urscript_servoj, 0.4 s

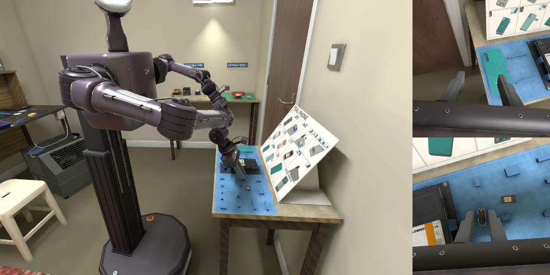R joints 78 6 -103 83 -67 -40 -14, 531 37 28, 51 -2 -86, -4 -100 0, 23. L joints 79 109 -93 133 -38 -14 -83, 430 378 165, 63 -9 -77, -14 -99 0, 54. Torso joints 731. Base. Camera 559 -687 535, -23 88 -42, 97 24 -2
servoj([1.3561, 0.1087, -1.7990, 1.4435, -1.1639, -0.7056, -0.2519]) # right
rq_move(202) # right
servoj([1.3803, 1.9098, -1.6190, 2.3189, -0.6633, -0.2458, -1.4434]) # left
rq_move(130) # left
set_torso([0.731])
set_base([0.000, 0.000, 0.0000])

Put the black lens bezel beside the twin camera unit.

servoj([1.3390, 0.1011, -1.8220, 1.3956, -1.1032, -0.6997, -0.3031]) # right
set_base([0.000, 0.000, -0.0004])
